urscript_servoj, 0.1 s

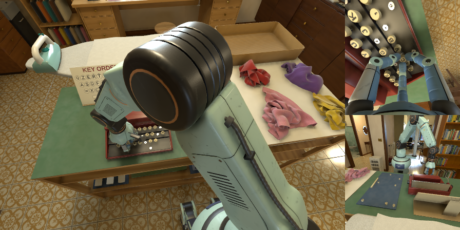R joints -45 35 103 -13 35 -67, 349 356 878, 5 0 -100, -53 85 -3, 13, tips 0 -13 147, 13 7 147, -13 8 147. Torso joints 277. Base. Head -8 56. Camera 43 200 1515, 55 -8 -83, -14 -99 0
servoj([-0.7839, 0.6066, 1.7989, -0.2284, 0.6192, -1.1644])
rq_move(231)
set_thumb([0.000, -0.013, 0.147])
set_index([0.013, 0.007, 0.147])
set_middle([-0.013, 0.008, 0.147])
set_torso([0.277])
set_base([0.000, 0.000, 0.0000])
set_head([-0.1381, 0.9800])

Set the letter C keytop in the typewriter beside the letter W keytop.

servoj([-0.7743, 0.6178, 1.7927, -0.2075, 0.6187, -1.1989])
rq_move(255)
set_thumb([0.000, -0.012, 0.146])
set_index([0.011, 0.006, 0.146])
set_middle([-0.011, 0.007, 0.146])
set_base([0.000, 0.000, -0.0001])
set_head([-0.1379, 0.9781])
